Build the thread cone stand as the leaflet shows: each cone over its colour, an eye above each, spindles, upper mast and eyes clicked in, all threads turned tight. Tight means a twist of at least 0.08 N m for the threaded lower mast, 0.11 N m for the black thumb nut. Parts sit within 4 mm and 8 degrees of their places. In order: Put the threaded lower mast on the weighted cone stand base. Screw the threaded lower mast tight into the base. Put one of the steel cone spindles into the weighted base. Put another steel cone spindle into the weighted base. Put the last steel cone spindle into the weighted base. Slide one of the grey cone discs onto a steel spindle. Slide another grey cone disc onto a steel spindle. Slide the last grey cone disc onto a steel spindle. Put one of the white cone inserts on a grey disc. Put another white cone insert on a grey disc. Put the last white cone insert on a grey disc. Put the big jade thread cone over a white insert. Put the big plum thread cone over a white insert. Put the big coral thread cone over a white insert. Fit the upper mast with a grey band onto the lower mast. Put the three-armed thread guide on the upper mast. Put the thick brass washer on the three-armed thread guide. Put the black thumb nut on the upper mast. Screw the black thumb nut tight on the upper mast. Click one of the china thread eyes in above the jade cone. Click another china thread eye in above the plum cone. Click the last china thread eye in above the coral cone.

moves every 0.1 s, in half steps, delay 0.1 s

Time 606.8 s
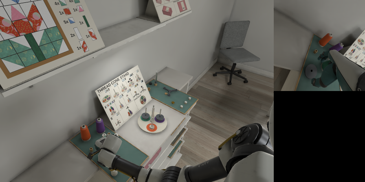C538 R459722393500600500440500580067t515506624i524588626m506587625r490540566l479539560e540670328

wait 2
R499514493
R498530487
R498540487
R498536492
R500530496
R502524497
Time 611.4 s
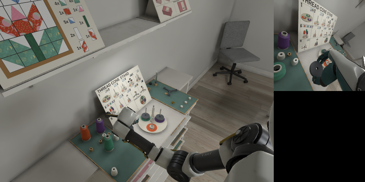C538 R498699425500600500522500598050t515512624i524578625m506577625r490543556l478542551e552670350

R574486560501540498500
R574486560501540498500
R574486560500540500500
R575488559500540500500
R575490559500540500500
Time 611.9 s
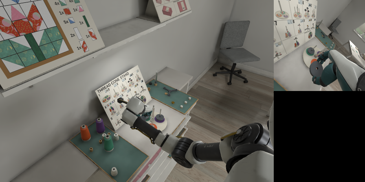C538 R516697440500600500553500585050t515512624i524578625m506577625r490543556l478542551e558665363

R568500555500538500500
R558516547501532498500
R540530530501522498500
R522534515
R508526502
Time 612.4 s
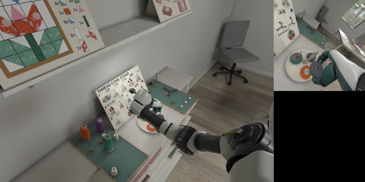C538 R530701452500600499574500567050t515512624i524578625m506577625r490543556l478542551e560660370

R502512497
hold
hold
R501496498
hold
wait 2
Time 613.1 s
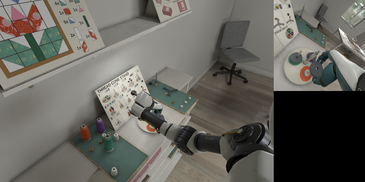C538 R531704452500600500574500567050t515512624i524578625m506577625r490543556l478542551e560660370

R501496498500502500500
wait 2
R500496496
Rt502513499m500496499
R501498494
R505502491
R505508491
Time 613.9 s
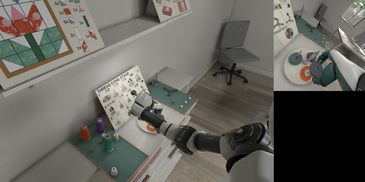C538 R531704452500600500574500567050t515513624i524578625m506578625r490543556l478542551e560661370

R504508493
R502506497
R501506498
R501506498
R500506496
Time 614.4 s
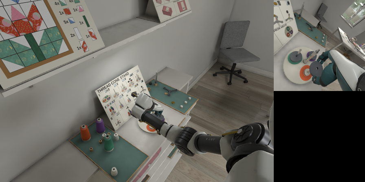C538 R531707452500600500574500567050t516513624i524578625m506578625r490543556l478542551e560661369

R500504496
hold
hold
hold
R501496498
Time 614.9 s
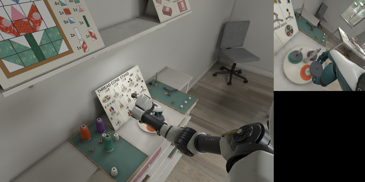C538 R531708451500600500574500567050t516513624i524579625m506578625r490543556l478542551e560661369

R501498498
R501512498
R502528497
R502548497
R499556497
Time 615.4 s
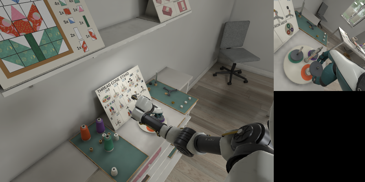C538 R531714452500600499574500567050t516513624i524579625m506578625r490543556l478542551e559661368

R499556497t500512499i499492499
R500550496
R502538497
R500526496
hold
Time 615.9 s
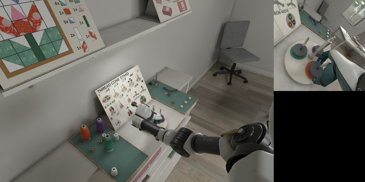C538 R531726452501600499574500567050t515513624i524578625m506578625r490543556l478542551e555660367

R502502497
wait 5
R502494497
hold
hold
hold
Rt500506500i499496500m500498500
Rt500499500i500499500m500499500
